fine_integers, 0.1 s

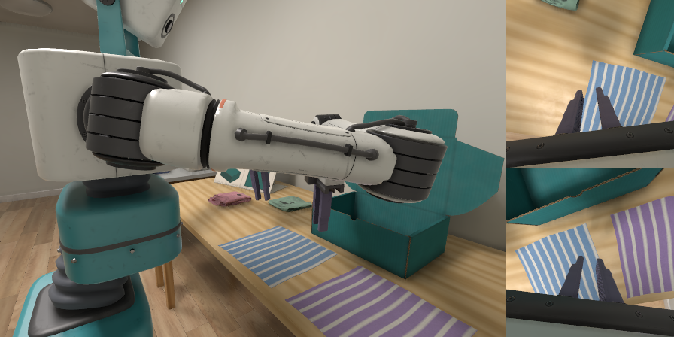R 503 -103 123, 10 11 -99, -39 -91 -15, 26. L 498 165 127, 11 -10 -99, 43 -89 14, 26. Base. Camera 3 -558 405, 52 83 -20, 85 -53 0
50311,-10330,12286,-29421,6167,-1169,2552,49799,16492,12663,29385,6775,1248,2611,0,0,0

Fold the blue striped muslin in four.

49771,-10337,12135,-29675,5165,-1259,2552,49233,16346,12510,29612,5831,1311,2611,12,0,0
